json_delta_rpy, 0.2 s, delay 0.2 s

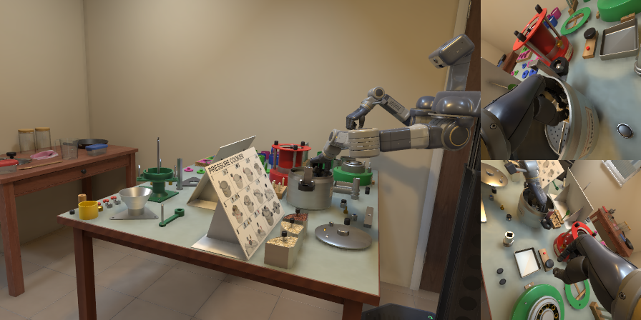R 369 -340 292, 0 0 -100, 79 61 0, 6, tips 15 32 125, 16 61 125, 6 44 74, -10 40 66, -22 39 59. L 491 -25 109, 4 -1 -100, -61 79 -3, 21, tips 14 -29 124, 24 -65 125, 7 -65 126, -10 -40 65, -22 -39 60. Base. Camera 369 1457 493, 32 -92 -21, -94 -33 4

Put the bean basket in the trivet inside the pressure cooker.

{"left": {"position": {"x": 0.1, "y": -0.8, "z": 6.4}, "grip": 0.27, "thumb": {"thumb_x": 0.9, "thumb_y": 3.9, "thumb_z": -0.1}, "index": {"index_x": 0.0, "index_y": -3.9, "index_z": 0.0}, "middle": {"middle_x": 0.3, "middle_y": -5.2, "middle_z": -0.1}}}
